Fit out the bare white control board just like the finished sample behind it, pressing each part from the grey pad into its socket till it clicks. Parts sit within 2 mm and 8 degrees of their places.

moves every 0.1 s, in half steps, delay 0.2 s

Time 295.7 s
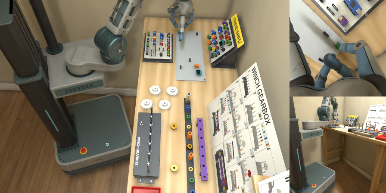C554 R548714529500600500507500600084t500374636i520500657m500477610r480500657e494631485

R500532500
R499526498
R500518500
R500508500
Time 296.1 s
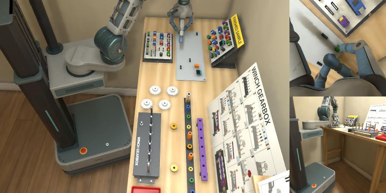C554 R548721529500600500507500600084t500374636i520500657m500477610r480500657e495632486

hold
hold
Ri493500500r507500500
Ri485500493r515500493
Ri485500493r515500493
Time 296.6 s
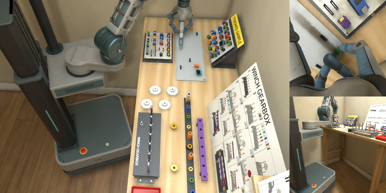C554 R548722529500600500507500600084t500374636i520500657m500477610r480500657e496632486

Ri485500492r515500492
Ri485500492r515500492
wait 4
R500488500
R500476500
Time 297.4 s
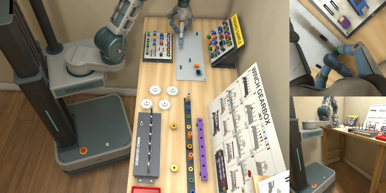C554 R548722529500600500507500600084t500374636i514500656m500477610r486500656e496632486

R497462499500504500500
R497456499500508500500
R497462497500520500500
R495474493500530500500
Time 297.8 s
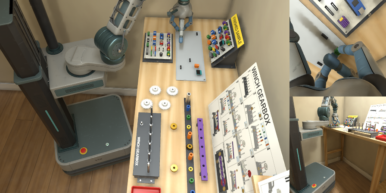C554 R548716529500600500509500600084t500374636i514500656m500477610r486500656e494630485

R494486492500534500500e495498489
R494492492501536502500
R494498492501538502500
R493500494500538500500
